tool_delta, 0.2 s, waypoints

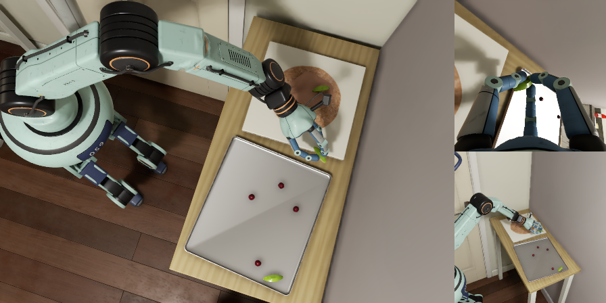R 242 951 246, 62 52 -58, -41 -42 -81, 12, tips 0 -16 147, 8 4 145, -15 10 147. Base. Camera 1036, 0 97 25, 100 0 0

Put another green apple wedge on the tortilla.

R507462479527513482488t500504499i500500500m503494498 B500500500
